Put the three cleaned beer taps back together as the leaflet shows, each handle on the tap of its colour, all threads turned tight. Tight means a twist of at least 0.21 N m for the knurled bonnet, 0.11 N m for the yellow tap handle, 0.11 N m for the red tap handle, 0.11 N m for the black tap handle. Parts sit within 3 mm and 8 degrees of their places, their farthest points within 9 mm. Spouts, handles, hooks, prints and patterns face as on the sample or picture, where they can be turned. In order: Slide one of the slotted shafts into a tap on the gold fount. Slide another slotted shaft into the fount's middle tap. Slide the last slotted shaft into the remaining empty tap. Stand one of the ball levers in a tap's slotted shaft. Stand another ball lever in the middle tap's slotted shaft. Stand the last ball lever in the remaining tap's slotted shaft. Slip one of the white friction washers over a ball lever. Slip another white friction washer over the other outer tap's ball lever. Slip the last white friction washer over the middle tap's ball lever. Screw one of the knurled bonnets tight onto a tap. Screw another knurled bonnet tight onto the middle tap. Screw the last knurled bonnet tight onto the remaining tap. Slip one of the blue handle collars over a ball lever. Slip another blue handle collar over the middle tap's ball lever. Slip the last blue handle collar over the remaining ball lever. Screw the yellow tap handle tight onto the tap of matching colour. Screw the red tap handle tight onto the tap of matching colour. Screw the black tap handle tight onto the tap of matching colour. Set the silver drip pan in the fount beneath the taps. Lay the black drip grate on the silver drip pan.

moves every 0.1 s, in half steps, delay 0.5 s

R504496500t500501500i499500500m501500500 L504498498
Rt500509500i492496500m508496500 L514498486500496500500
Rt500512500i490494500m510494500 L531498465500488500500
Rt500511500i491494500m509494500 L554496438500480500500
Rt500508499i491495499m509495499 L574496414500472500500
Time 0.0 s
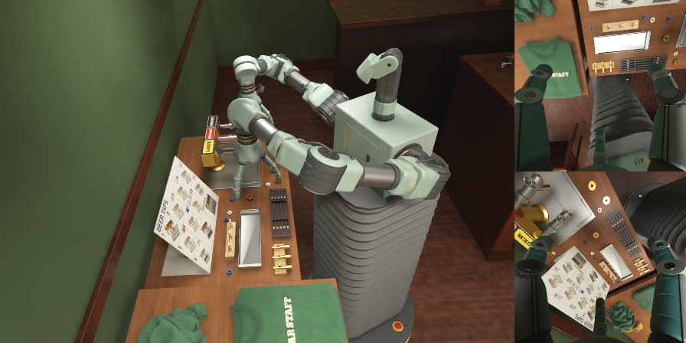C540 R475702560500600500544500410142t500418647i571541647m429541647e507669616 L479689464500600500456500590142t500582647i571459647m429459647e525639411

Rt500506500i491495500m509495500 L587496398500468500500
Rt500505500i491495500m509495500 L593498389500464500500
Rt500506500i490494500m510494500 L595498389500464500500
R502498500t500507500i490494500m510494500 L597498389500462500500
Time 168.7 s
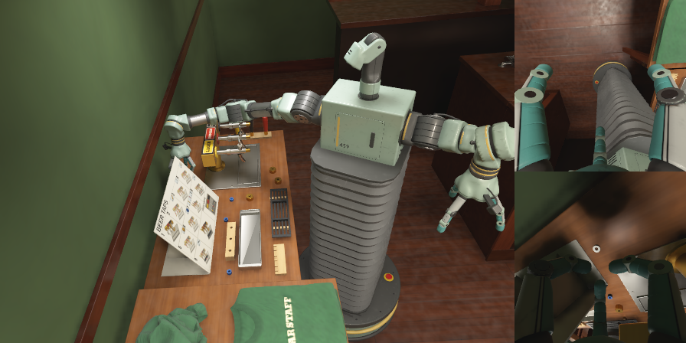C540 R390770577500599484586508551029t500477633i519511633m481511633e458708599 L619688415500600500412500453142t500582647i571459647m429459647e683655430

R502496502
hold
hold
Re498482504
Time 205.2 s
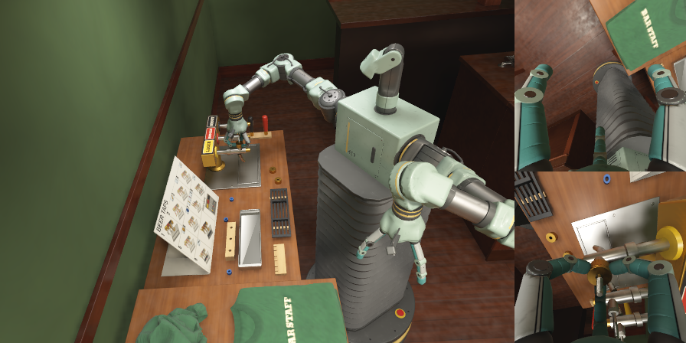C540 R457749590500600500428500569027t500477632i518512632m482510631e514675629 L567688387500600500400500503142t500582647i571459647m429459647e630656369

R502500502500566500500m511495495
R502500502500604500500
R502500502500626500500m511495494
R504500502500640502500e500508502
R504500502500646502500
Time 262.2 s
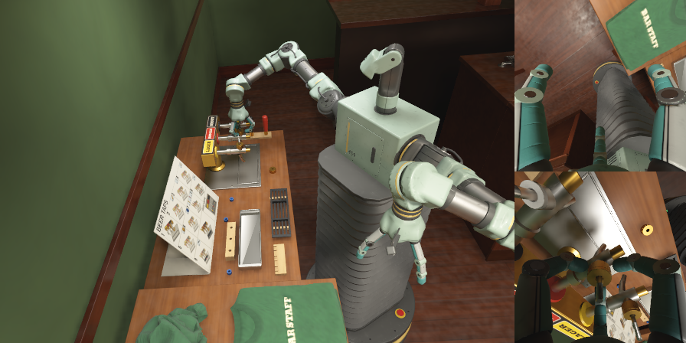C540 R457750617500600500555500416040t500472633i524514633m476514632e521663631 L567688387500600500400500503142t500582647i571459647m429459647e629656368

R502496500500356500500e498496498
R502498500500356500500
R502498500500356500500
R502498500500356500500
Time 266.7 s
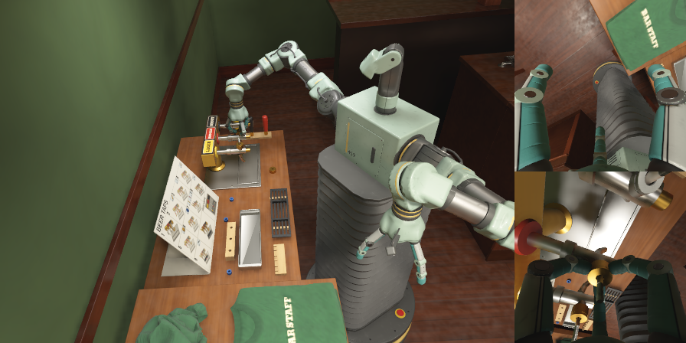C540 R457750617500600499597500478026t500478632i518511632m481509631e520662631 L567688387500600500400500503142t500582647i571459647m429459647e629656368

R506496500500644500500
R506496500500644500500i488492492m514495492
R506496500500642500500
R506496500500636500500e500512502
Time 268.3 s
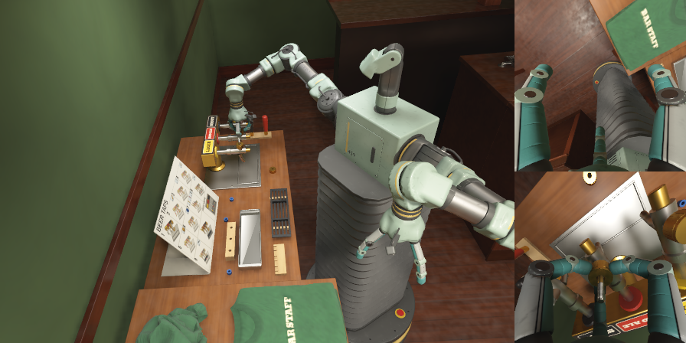C540 R457750617500600500410500456026t500479631i519511632m481510631e521666632 L567688387500600500400500503142t500582647i571459647m429459647e629656368

hold
R504496500500500500500
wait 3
Rt500505497i492495496m509496496
Rt500501499i498499499m502499499
Rt500499500i501500500m499500500
Rt500497500i502501500m498501500
Rt500496500i503501500m497502500
Rt500496500i503502500m497502500
Rt500497500
Rm498501500
Rt500499501
Rt500499501i501500500m499501500
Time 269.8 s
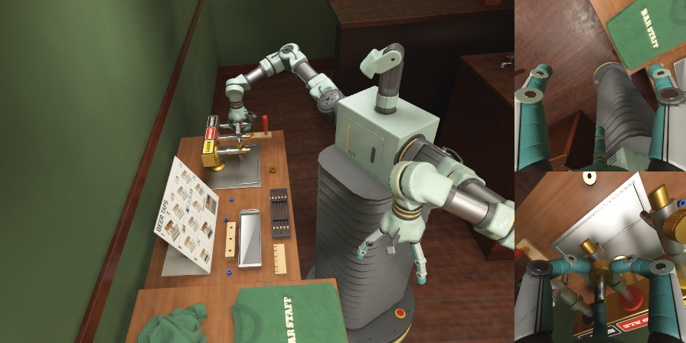C540 R457750617500600500410500456031t500477632i521512632m480511632e521666632 L567688387500600500400500503142t500582647i571459647m429459647e629656368

R502498498500488500500
R504496500500458500500
R504496500500422500500
R504496500500388500500
R504496500500368500500
R504498500500358500500
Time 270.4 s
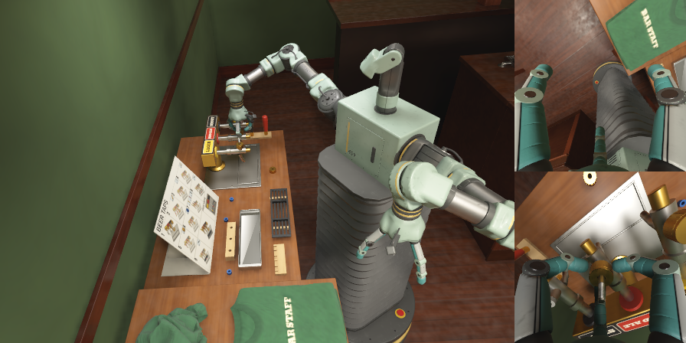C540 R457750617500600500410500456038t500473632i523514633m476513632e521666632 L567688387500600500400500503142t500582647i571459647m429459647e629656368

R502496500500354500500e496498498
R502498500502352500500
R502496500502352500500
R502498500502352500500
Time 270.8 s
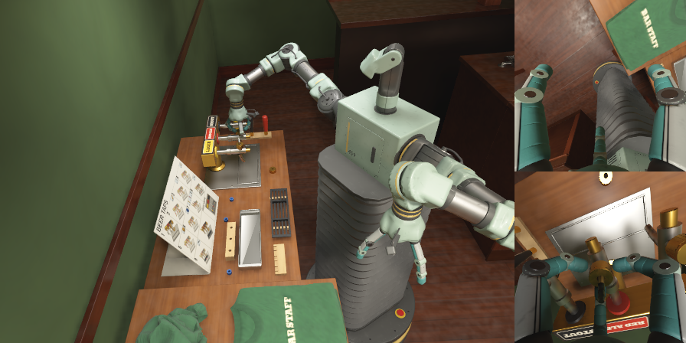C540 R457750617500600500430500428039t500472633i524514633m476514632e521665632 L567688387500600500400500503142t500582647i571459647m429459647e629656368

R502496500500352498500
R502496498500352498500e496500498
R504496500500352500500
R502498498500352500500
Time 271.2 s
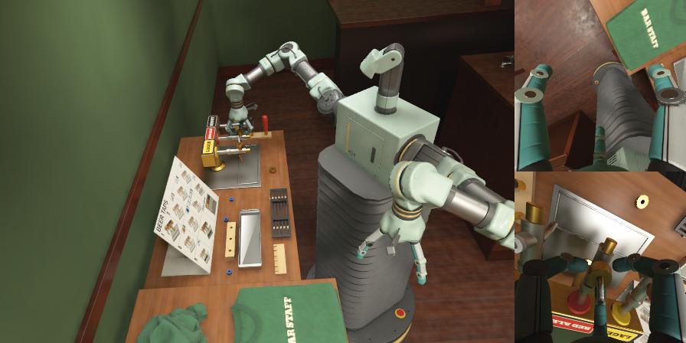C540 R457750617500600500503500400039t500472633i524514633m476514632e521664631 L567688387500600500400500503142t500582647i571459647m429459647e629656368

R504498500500352500500
R502498500500352500500
R502496500500352500500e496498498
R502496500500352500500
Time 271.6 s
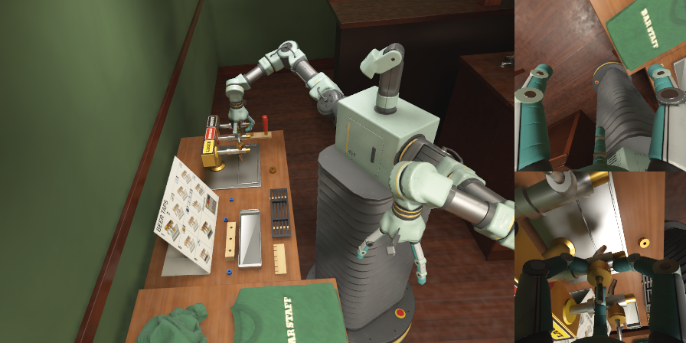C540 R457750617500600501582500443039t500472633i524514633m476514632e520663631 L567688387500600500400500503142t500582647i571459647m429459647e629656368

R504496500500352500500
R504498500500352500500
R502498500500352500500
R502496500502352500500e496500498
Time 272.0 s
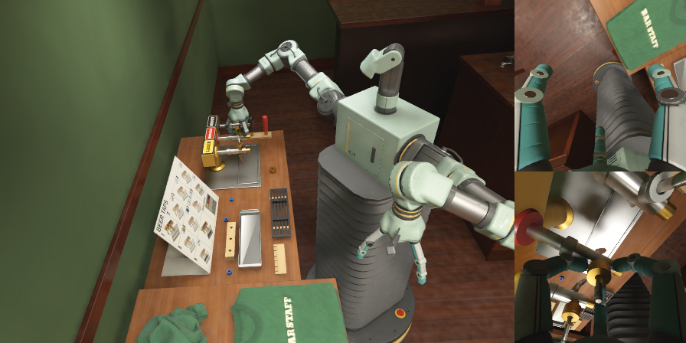C540 R457750617500600500598500521039t500472633i524514633m476514632e520661630 L567688387500600500400500503142t500582647i571459647m429459647e629656368

R502496500502352500500
R502496500500352500500
R502496500500352498500
R504498500500352498500
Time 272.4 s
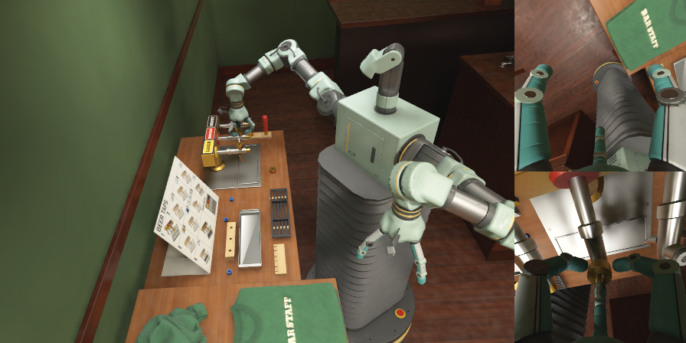C540 R457750617500600500559500581039t500472633i524514633m476514632e520661630 L567688387500600500400500503142t500582647i571459647m429459647e629656368

R504498500500356500500e498500500
R502498500500366500500
R502496500500390500500
R502496500500428500500
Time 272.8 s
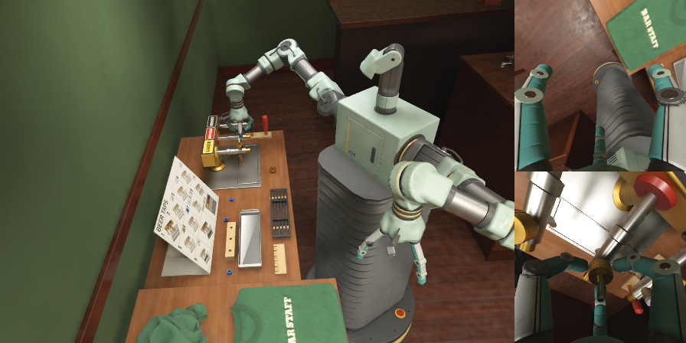C540 R457750617499600500481500598039t500472633i524514633m476514632e519660630 L567688387500600500400500503142t500582647i571459647m429459647e629657368

hold
hold
Rt500506500i496498500m504498500
hold
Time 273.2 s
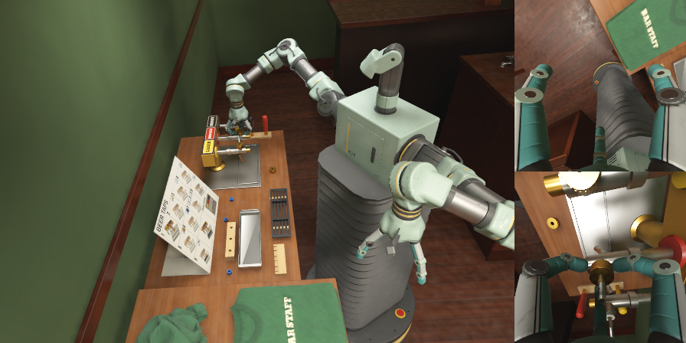C540 R457750617500600500416500554039t500472633i524514633m476514632e519659630 L567688387500600500400500503142t500582647i571459647m429459647e629656368

Ri496498500
Rt500503500i495498500m504498500
Rt500498500i500500499m504498500
Rt500500498i496498497m503498498
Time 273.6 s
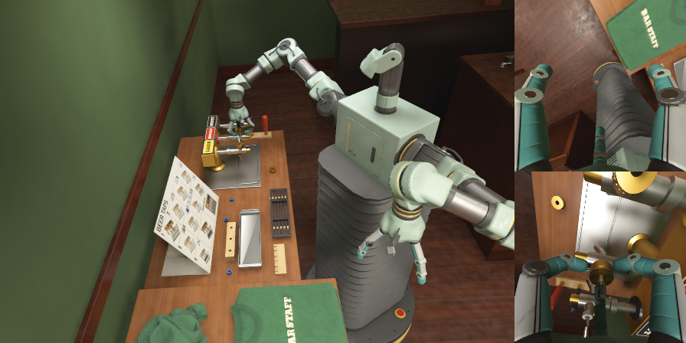C540 R457750617500600500403500526039t500472633i524514633m476514632e519659630 L567688387500600500400500503142t500582647i571459647m429459647e629656368

Rt500505496i491494494m508495495
Ri490494494m508495494
R504498500500512500500t500503499i492496497m506497497
R504496500500542500500t500503498i491496495m507496496
R504496500500578500500t500505498i490495495m509495495
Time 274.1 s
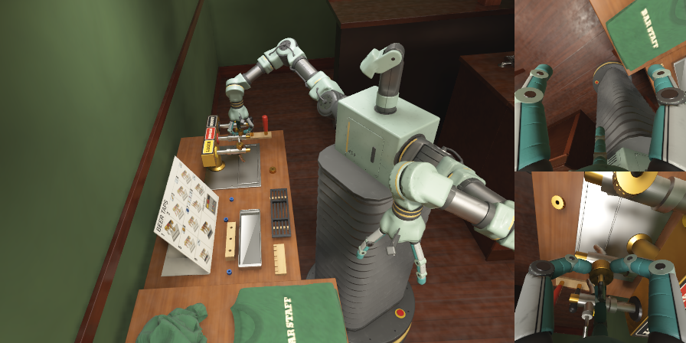C540 R457750617500600500403500526031t500477633i521512633m480512633e519659630 L567688387500600500400500503142t500582647i571459647m429459647e629656368

R504498500500610500500t500505497i489495493
R504498500500632502500t500506497i487494493m511494494e502506502
R504496500500642502500t500505498i489495494m509495495
R504496500500648502500t500506497i487494493m510495494
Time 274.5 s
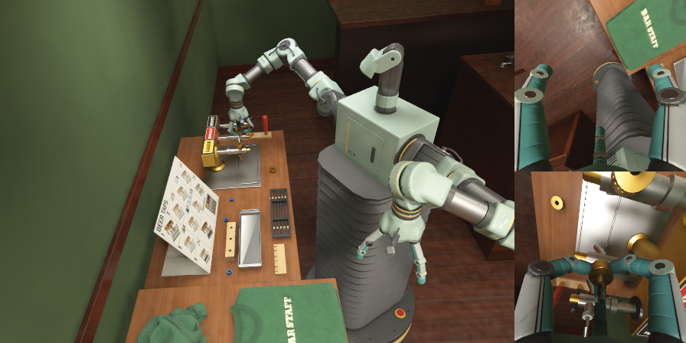C540 R457750617500600500404500529028t500479631i520511632m481511632e519659629 L567688387500600500400500503142t500582647i571459647m429459647e629656368

R504496500500648500500t500507497i486494492m511494493e500508502
R504498500500648500500t500508496i485494491m512494492
R504498502500648500500
R504498502500650502500e500508502
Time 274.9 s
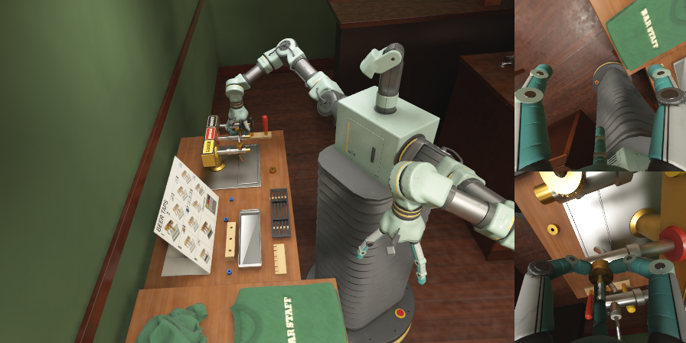C540 R457750617500600500437500578027t500479631i520511632m482510631e519659630 L567688387500600500400500503142t500582647i571459647m429459647e629656368

R504498502500650500500
R504498502500650500500
R504498502500648500500e500510502
R506498502500648500500
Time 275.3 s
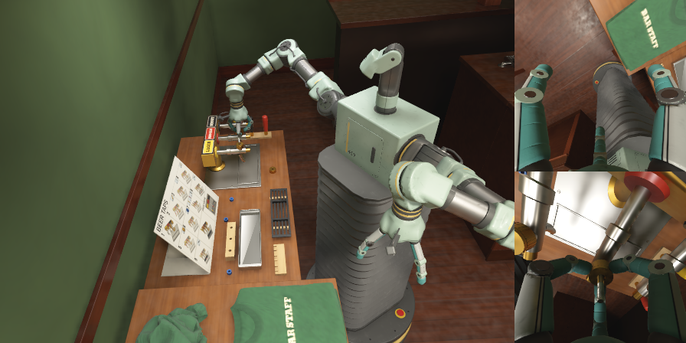C540 R457750617500600500514500599027t500479631i520511632m482510631e519660630 L567688387500600500400500503142t500582647i571459647m429459647e629656368

R506498502500648500500
R506498502500650500500
R506498502500650500500e500510502
R506498502500650500500
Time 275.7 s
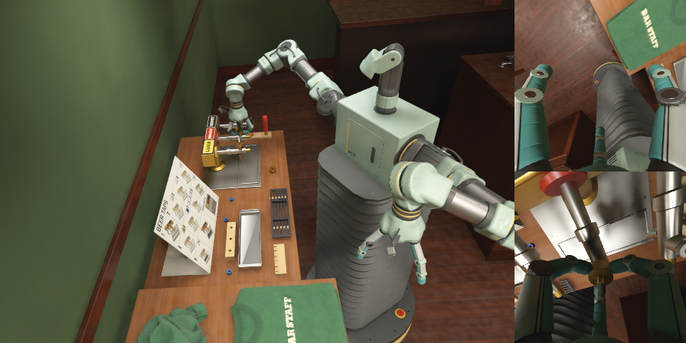C540 R457750617500600500588500547027t500479631i520511632m481510631e520661630 L567688387500600500400500503142t500582647i571459647m429459647e629656368

R506498500500648500500
R506498500500642500500
R506498500500630500500
R506498500500610500500
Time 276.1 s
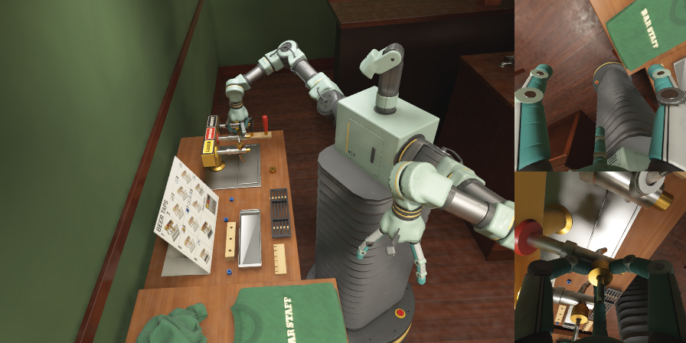C540 R456750617499600500597501477027t500478631i519511632m481510631e520662631 L567688387500600500400500503142t500582647i571459647m429459647e629656368

R506496500500588500500e500510502
R506496500500572500500
R506496500498562500500
R506496500498558500500
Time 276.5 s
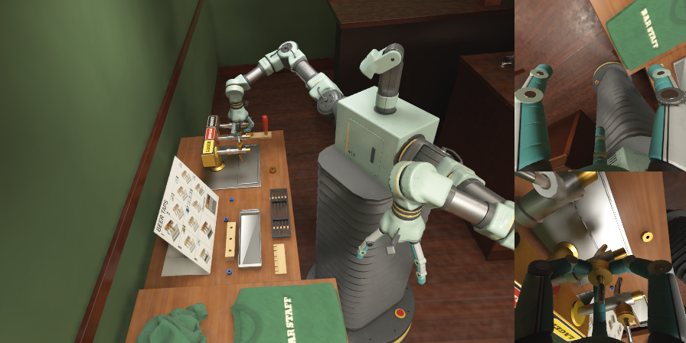C540 R456750617499600501551501414027t500479631i519511632m480510631e520663631 L567688387500600500400500503142t500582647i571459647m429459647e629656368

R506496500500556500500
R506496500500556500500
R506496498500556500500
R506496498500556500500
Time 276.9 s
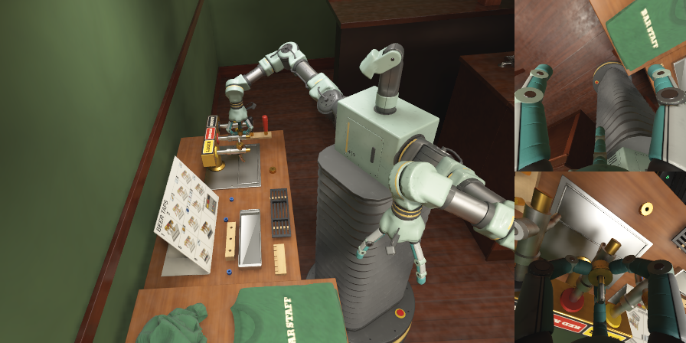C540 R456750617500600501503501400027t500479631i519511632m481510631e520664631 L567688387500600500400500503142t500582647i571459647m429459647e629656368

R504496500500556500500
R504496500500556500500i485498492m511489492
R504496500500558500500
R504496500500554502500i484500492m510487492
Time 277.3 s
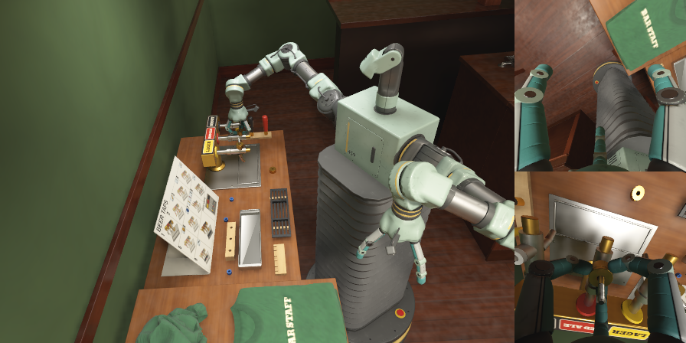C540 R457750617500600500472500404027t500479631i520509632m482513632e521664631 L567688387500600500400500503142t500582647i571459647m429459647e629656368

R504496500500542502500
R504496500500532500500t500507495i483501492m509485492
R504496500500524500500
R502496500500496500500i483502492m508483492
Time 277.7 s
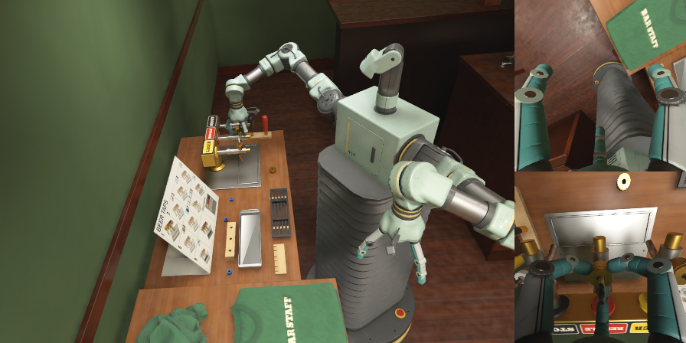C540 R457750617500600500444500417027t500479631i520507631m483515631e521664631 L567688387500600500400500503142t500582647i571459647m429459647e629656368

hold
Ri484503492m507482492
hold
hold
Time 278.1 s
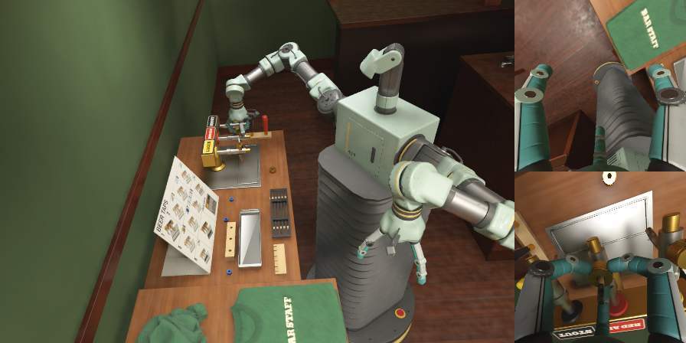C540 R457750617500600500427500432027t500479631i520507631m484516632e521664631 L567688387500600500400500503142t500582647i571459647m429459647e629656368

Rt500505497i491498496m507490495
Rt500501499i498500499m502497499
Rt500499500i501501500m499501500
Rt500498500i502502500m498501500
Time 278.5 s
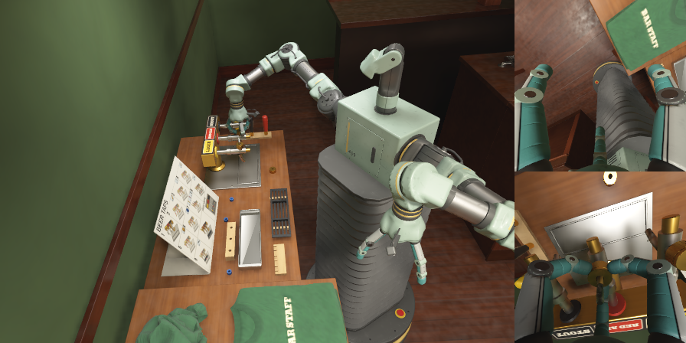C540 R457750617500600500430500429027t500479631i518509631m483515632e521664631 L567688387500600500400500503142t500582647i571459647m429459647e629656368

Rt500496500i502502500m496501500
Rt500496500i503502500m496501500
hold
Ri502502500m499501500
Rt500499501m499499500
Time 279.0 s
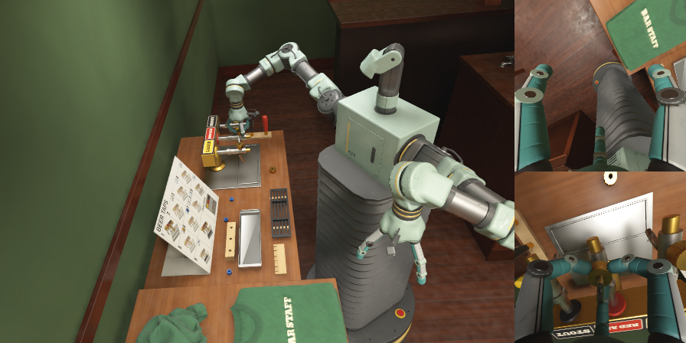C540 R457750617500600501430500429029t500478631i520509632m483516632e521664631 L567688387500600500400500503142t500582647i571459647m429459647e629656368

Rt500499501i501502500m498498500
Rt500499501m498497500
hold
hold
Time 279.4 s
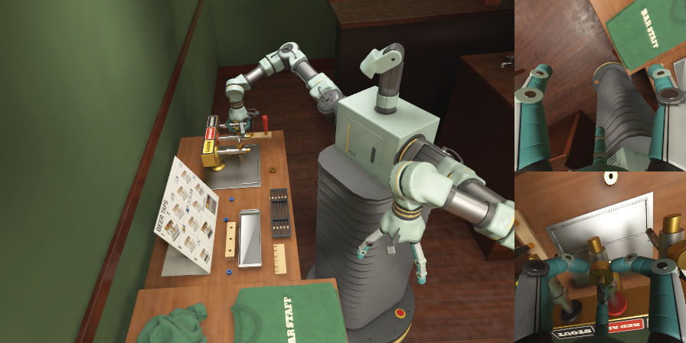C540 R457750617500600501429500429037t500474631i523511632m479517632e521664631 L567688387500600500400500503142t500582647i571459647m429459647e629656368

R504472500
R504448500t500498500i501501500m498500500
R504422500
R508414498500498500500
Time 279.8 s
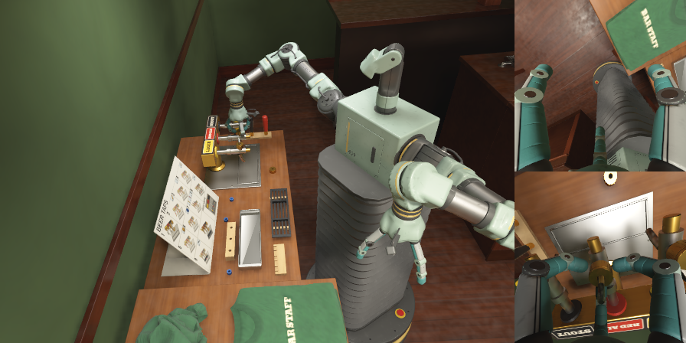C540 R457750617500600500429500429039t500472633i524513632m476514632e521664631 L567688387500600500400500503142t500582647i571459647m429459647e629656368

R530420491500488500500
R560438484500476500500
R591474476500464500500e572464512
R611510467500454500500
R615550461498450500500
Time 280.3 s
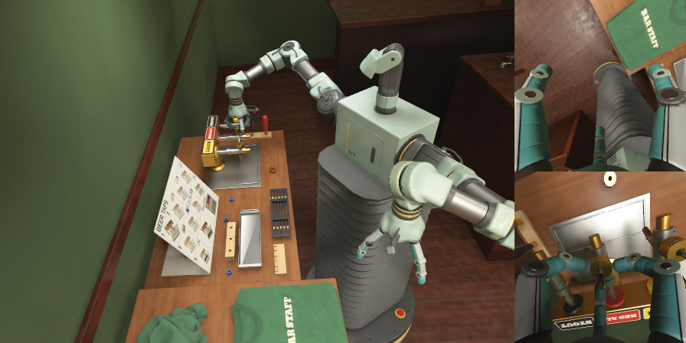C540 R457744617500600500429500429041t500471632i525514632m475514632e522662632 L567688387500600500400500503142t500582647i571459647m429459647e629656368

R607576459498448500500
R591598462498448500500
R577612464498448498500
R563622466498448498500
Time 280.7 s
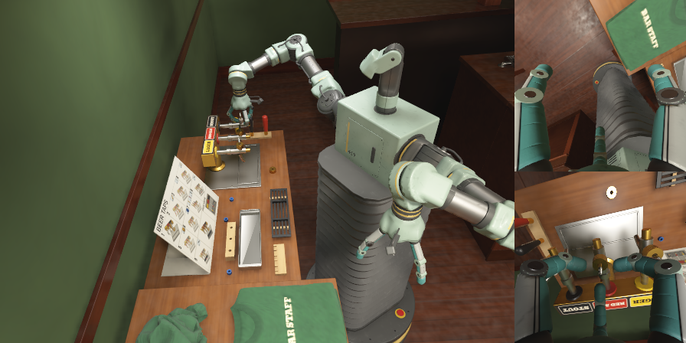C540 R464734615500600501437500422043t500470632i525514632m474514632e530655633 L567688387500600500400500503142t500582647i571459647m429459647e629656368

R551628467500448500500
R539632471500450500500
R531632473500450500500
R521622479500454500500
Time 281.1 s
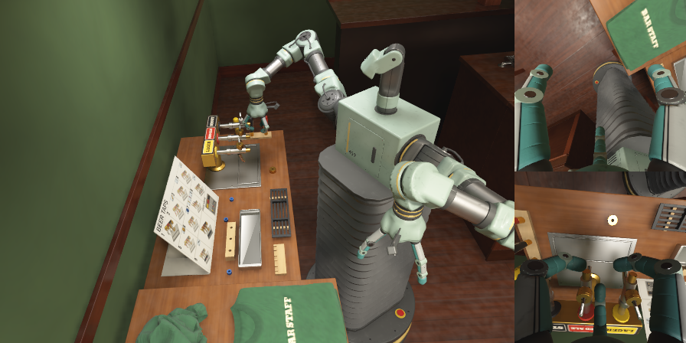C540 R481744609499600501462500408043t500470632i525514632m474514632e539654634 L567688387500600500400500503142t500582647i571459647m429459647e629656368

R516608484500458500500
R510584490500468500500
R506560494500478500500
R504534498500488500500
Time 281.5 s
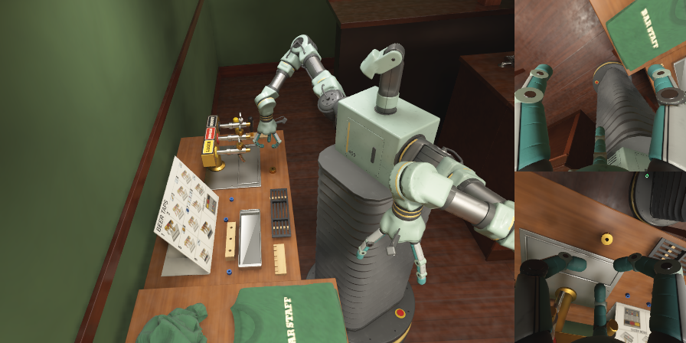C540 R490765604499600500490500401043t500470632i525514632m474514632e534660635 L567688387500600500400500503142t500582647i571459647m429459647e629656368

R504514500500494500500
hold
hold
hold
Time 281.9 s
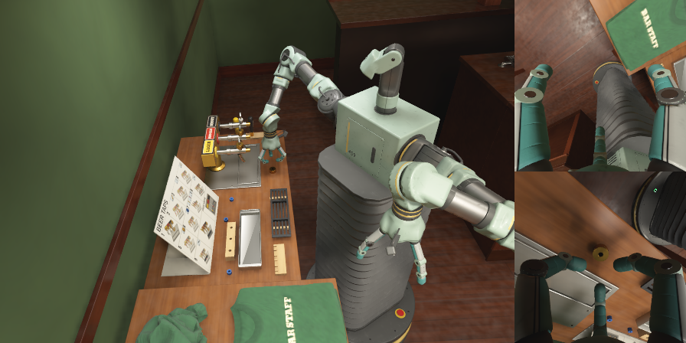C540 R493785601500600500516500401043t500470632i525514632m474514632e521671632 L567688387500600500400500503142t500582647i571459647m429459647e629656368

R500498500
hold
hold
hold
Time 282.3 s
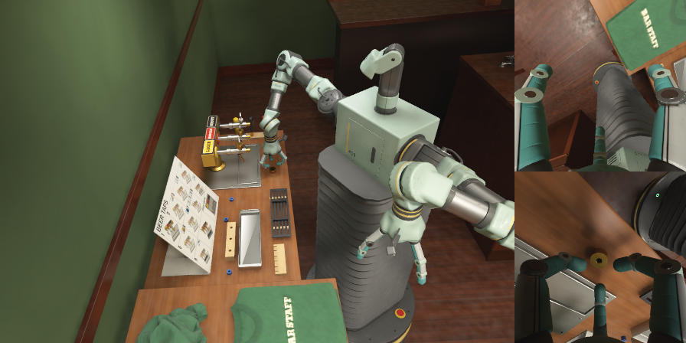C540 R493789601500600500520500402043t500470632i525514632m474514632e519672632 L567688387500600500400500503142t500582647i571459647m429459647e629656368

R500518500
R500538500
R500552500
R500550500
R500540502
R502528502
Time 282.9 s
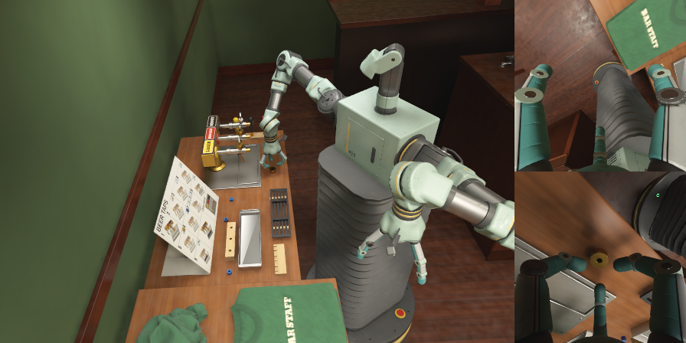C540 R493789601500600500519500402043t500470632i525514632m474514632e519672632 L567688387500600500400500503142t500582647i571459647m429459647e629656368

R502516502
hold
R502502498
Rt500505500i497498500m504498500
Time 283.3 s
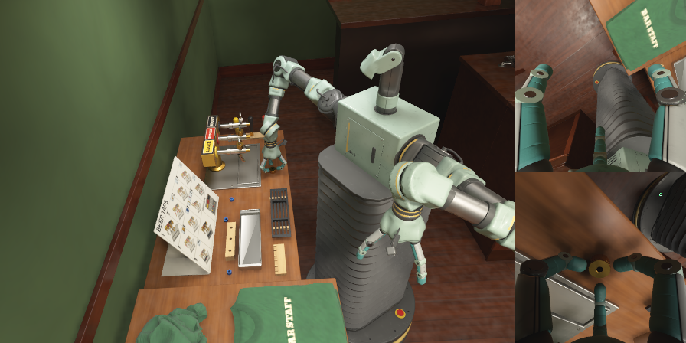C540 R492797601500600500519500402043t500470632i525514632m474514632e515677630 L567688387500600500400500503142t500582647i571459647m429459647e629656368

Rt500506500i496498500
Ri496498500m504498500
Rt500504500i496498500m504498500
Ri496498500m504498500
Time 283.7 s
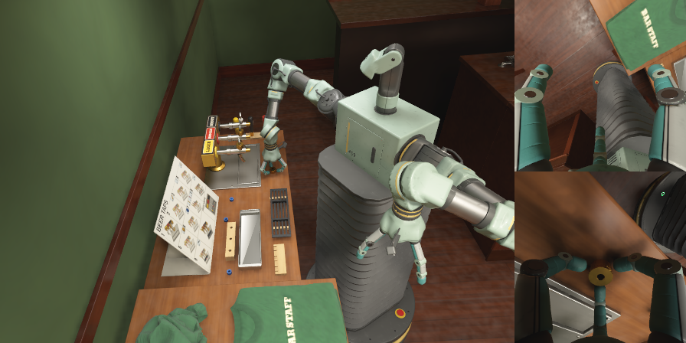C540 R492800601500600500519500402043t500470632i525514632m474514632e512679629 L567688387500600500400500503142t500582647i571459647m429459647e629656368

Rt500498500i496498500m504498500
Rt500499500i499500500m501500500
Rt500502498i496498497m504498497
Rt500506497i492495495m508496495
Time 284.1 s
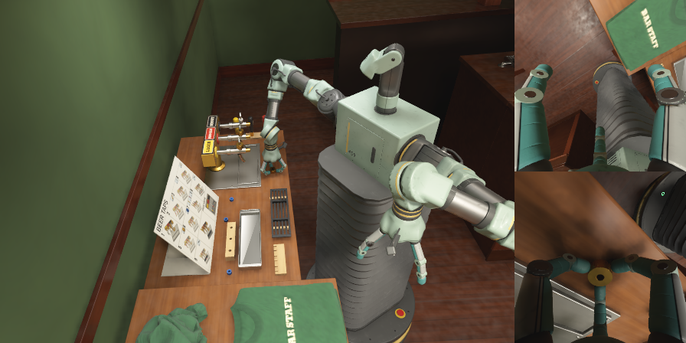C540 R492800601500600500519500402033t500476633i522512632m478512632e512679629 L567688387500600500400500503142t500582647i571459647m429459647e629656368

Rt500508496i489494493m511494493
hold
Rm509495495
Ri491495495
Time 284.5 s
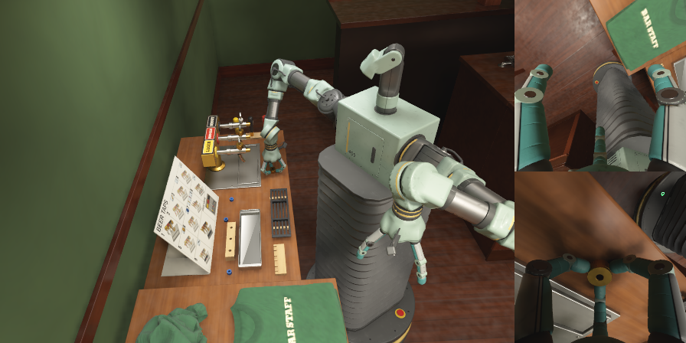C540 R492800601500600500519500402031t500475633i520511633m480511633e512679629 L567688387500600500400500503142t500582647i571459647m429459647e629656368

hold
hold
R502476502500498502500
R504454502500492502500t500504498i495496497m506497497
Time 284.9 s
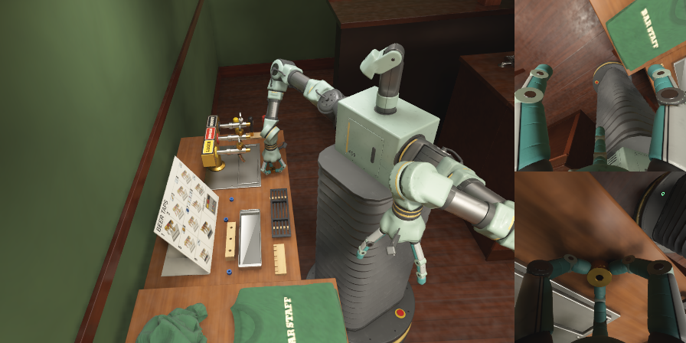C540 R492800601500600500519500402027t500477632i518511631m482510632e512679629 L567688387500600500400500503142t500582647i571459647m429459647e629656368

R504420508500482502500e553450523
R504396514500470500500e567436524
R497378524500460500500t500505497i493496496m508497496e575420522
R491370536500454500500t500506496i492495495m509496495e574416514
R479368549500450500500i491495495e568414506
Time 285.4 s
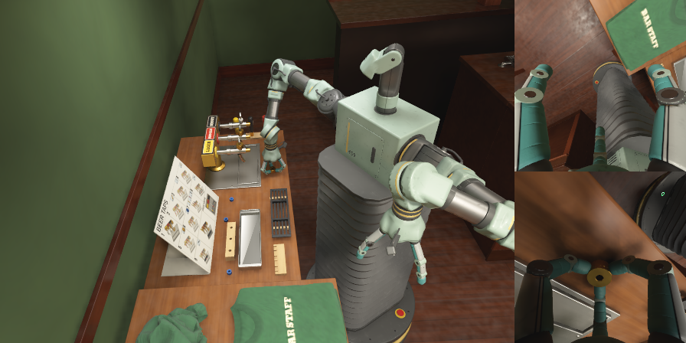C540 R492797601500600500521500402028t500477632i518511631m481510632e514678629 L567688387500600500400500503142t500582647i571459647m429459647e629656368

R468370557500448500500t500506497e560420500
R458376563500448500500m509495495e550434497
R450382567500448500500
R442390574500450500500
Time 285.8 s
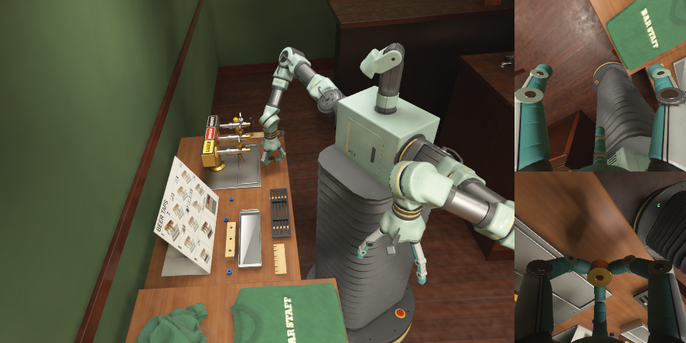C540 R492783604499600500536500407028t500477632i519511632m482510632e522669633 L567688387500600500400500503142t500582647i571459647m429459647e629656368

R436394576500448500500
R432400580500448500500
R428404582500448500500
R424410582500450500500
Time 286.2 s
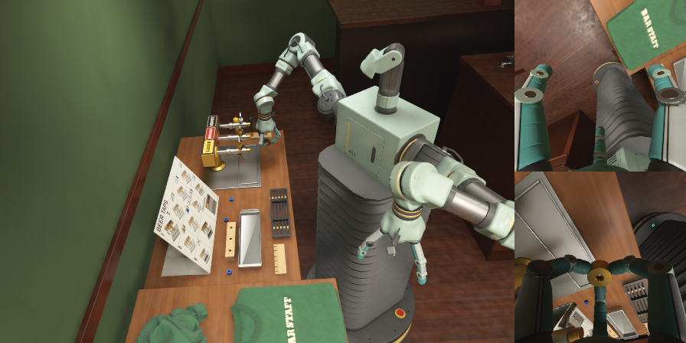C540 R487762613499600500560501420027t500477631i518511632m482510632e533656634 L567688387500600500400500503142t500582647i571459647m429459647e629656368

R422418582500450500500
R428430576500454502500
R436444568500460502500
R449462553500468502500
